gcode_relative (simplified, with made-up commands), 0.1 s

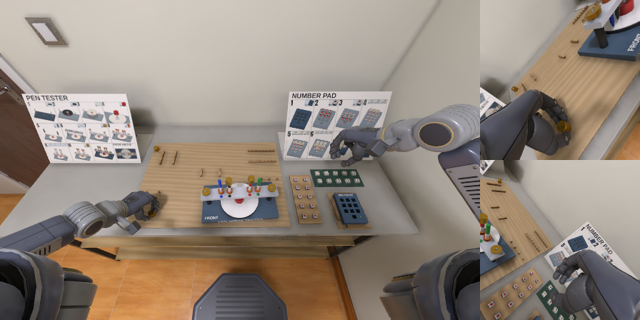R 439 -293 261, 0 0 -100, 93 38 0, 18, tips 15 30 124, 24 64 125, 6 63 126, -10 41 66, -22 39 59. L 371 326 30, 0 1 -100, -94 34 0, 17, tips 15 -28 124, 24 -60 125, 7 -61 126, -10 -40 66, -21 -39 60. Base. Head 0 52. Camera 108 0 676, 62 0 -79, 0 -100 0

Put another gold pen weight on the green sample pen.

T1 G91 G1 X0.0 Y0.0 Z0.0 A0.0 B0.0 C0.0 S17.7
T2 G91 G1 X0.0 Y0.0 Z0.0 A0.0 B0.0 C0.0 S15.2
T2 M100 (index) 0.1 -2.9 0.2
T2 M100 (middle) 0.0 0.9 0.3
